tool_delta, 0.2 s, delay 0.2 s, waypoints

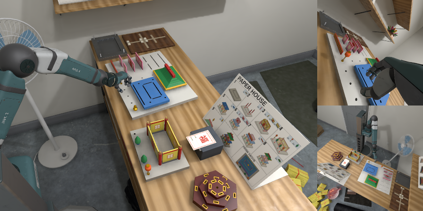R -172 802 911, 13 97 19, 54 -23 81, 33, tips 15 23 124, 24 71 125, 6 71 126. Base. Camera 928, 1 72 70, 100 -1 0

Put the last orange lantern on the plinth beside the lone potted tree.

R581565516498504488501t500500500i500501500m500500500 B500500499
